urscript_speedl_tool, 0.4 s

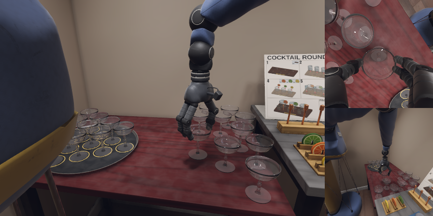R 119 306 617, 0 100 1, -84 1 -55, 80, tips 0 -54 177, 15 49 178, -15 49 178. Camera 446, -1 34 94, 100 3 0

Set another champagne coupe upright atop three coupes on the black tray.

speedl(in_tool([-0.116, 0.067, -0.157, 0.00, 0.00, 0.00]), a=5)
rq_move(145)
set_thumb([0.000, 0.000, 0.000])
set_index([0.000, 0.000, 0.000])
set_middle([0.000, 0.000, 0.000])
